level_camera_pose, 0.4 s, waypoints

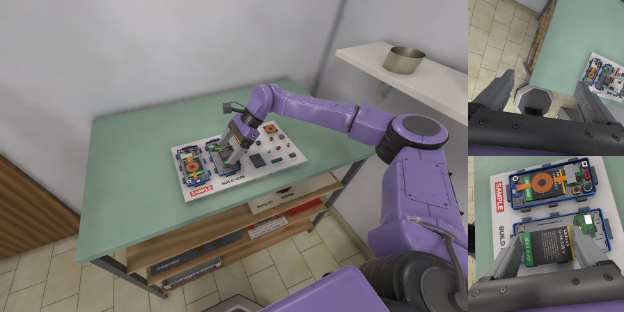R -23 475 450, -56 80 -23, -38 1 92, 77. L -485 144 217, 6 94 32, 82 -23 52, 94. Base. Head -22 48. Camera 529, 0 74 67, 100 0 0
R494619362444580477462501592077 L379536304506594532582477552094 B500500500 E500500

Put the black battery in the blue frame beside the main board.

R490621363444580477462500593074
